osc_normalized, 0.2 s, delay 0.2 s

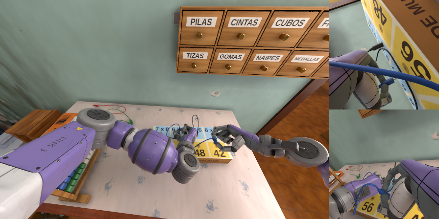R 406 -156 152, -18 81 -56, 98 21 0, 0, tips 17 35 106, 22 55 108, 6 45 63, -10 43 56. L 502 -31 94, 80 52 -31, -51 85 11, 1, tips 19 -35 106, 19 -55 108, 7 -46 62, -11 -43 55. Base. Camera 176 8 533, 72 7 -69, 9 -100 0

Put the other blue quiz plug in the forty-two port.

[0.148, -0.011, 0.044, -0.136, -0.011, -0.185, 1.00, 0.004, 0.030, -0.024, 0.009, -0.019, -0.020, 0.000, 0.000, 0.000, 0.000, 0.000, 0.000, 0.000, 0.000, 0.000, 0.000, 0.000, 0.000, 0.99, 0.000, 0.000, 0.000, 0.000, 0.000, 0.000, 0.000, 0.000, 0.000, 0.000, 0.000, 0.000, 0.000, 0.000, 0.000]
